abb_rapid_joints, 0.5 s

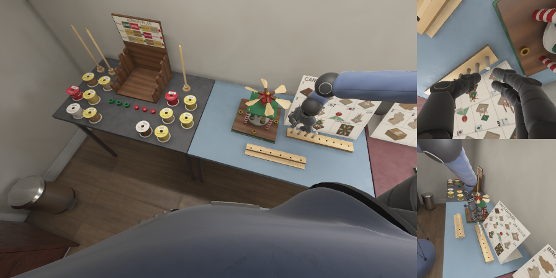R joints 77 71 -112 113 -60 -39 102, 591 -575 119, 22 -30 -93, 89 45 7, 23, tips 0 -23 177, 15 22 178, -15 22 178. Torso joints 893. Base. Camera 120 -18 930, 48 -6 -88, -12 -99 -1
MoveAbsJ [77.3,71.3,-112.2,112.9,-59.9,-38.6,102.1], vmax, fine, tool0;
g_MoveTo 23.0;
Set_thumb [0.0,-23.3,176.8];
Set_index [15.2,22.1,177.7];
Set_middle [-15.2,22.2,178.0];
Set_torso [892.8];
Set_base [0.0,0.0,0.0];

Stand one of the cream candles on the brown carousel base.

MoveAbsJ [74.3,70.4,-112.5,110.1,-54.7,-38.7,98.4], vmax, fine, tool0;
Set_thumb [0.0,-23.6,176.0];
Set_index [15.2,22.2,177.6];
Set_middle [-15.2,22.4,178.0];
